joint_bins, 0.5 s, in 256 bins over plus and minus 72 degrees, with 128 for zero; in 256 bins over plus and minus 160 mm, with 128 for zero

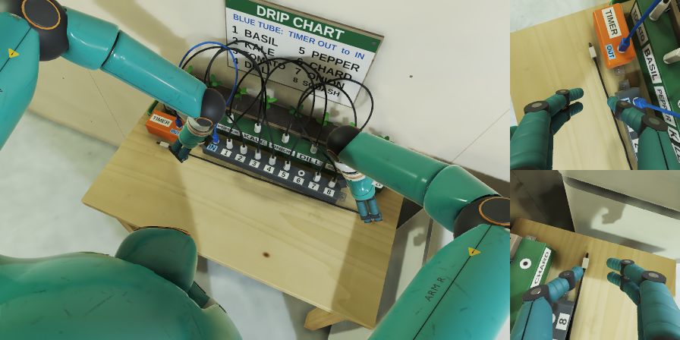R joints 89 48 -103 86 75 -84 -136, 495 -303 824, 2 -52 -86, -95 -27 14, 34, tips 0 -26 146, 12 25 146, -12 25 146. L joints 105 35 -120 91 92 -64 -124, 471 171 817, 7 34 -94, 94 -33 -5, 34, tips 0 27 146, 12 -24 146, -12 -25 147. Torso joints 481. Base. Camera 91 -140 1567, 45 15 -88, 38 -92 3

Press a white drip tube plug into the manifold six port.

119 105 119 96 121 124 116 69 128 128 128 128 128 128 128 128 128 119 122 121 111 126 122 102 69 128 128 128 128 128 128 128 128 128 128 128 128 128
